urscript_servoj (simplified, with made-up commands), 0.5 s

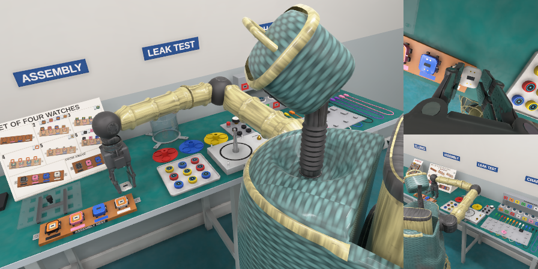R joints 99 26 93 106 100 95 -77, 659 52 854, 0 0 -100, -38 -93 0, 38. Torso joints 415. Base. Camera -85 486 1459, 56 -67 -49, -80 -59 -11
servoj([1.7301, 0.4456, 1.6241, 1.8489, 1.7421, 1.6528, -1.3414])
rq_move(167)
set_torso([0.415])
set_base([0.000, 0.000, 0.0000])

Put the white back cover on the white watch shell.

servoj([1.7158, 0.3855, 1.5942, 1.8357, 1.7281, 1.6154, -1.1694])
rq_move(176)
set_base([0.000, 0.000, -0.0007])
